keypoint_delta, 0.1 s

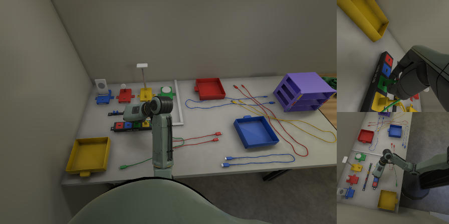R -166 661 466, -7 93 36, -99 -10 6, 2, tips 16 42 148, 21 71 151, 9 54 75, -14 52 67. Base. Head -17 51. Camera 721, 0 78 62, 100 0 0

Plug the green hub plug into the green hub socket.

R498503500498500500507501500t506523492i505475490m500500500r500500500 B500500500 E501500
